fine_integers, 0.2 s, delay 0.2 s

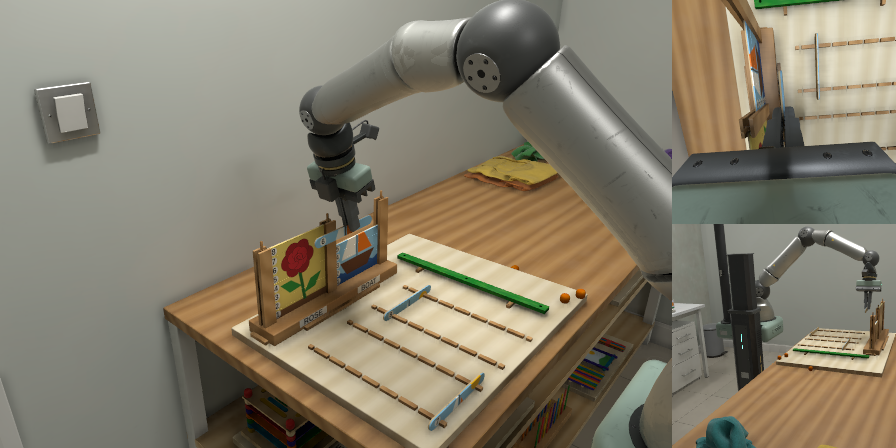R 5 -592 196, -28 0 -96, -2 100 1, 3. Base. Camera 667 26 593, -65 -64 -40, -70 72 -2
486,-59183,19592,325,-28602,-29,280,0,0,0

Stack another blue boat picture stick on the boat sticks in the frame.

-6654,-63411,23132,315,-28635,55,0,-12,-1,0
